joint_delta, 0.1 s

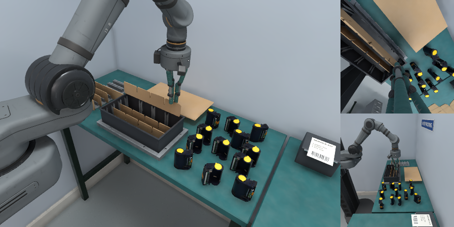R joints 18 -14 36 97 -14 55 -108, 600 -76 159, 0 0 -100, 100 -1 0, 7. Torso joints 799. Base. Camera -11 -466 613, 68 45 -58, 57 -82 4

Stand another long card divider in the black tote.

R501500504502503493501493
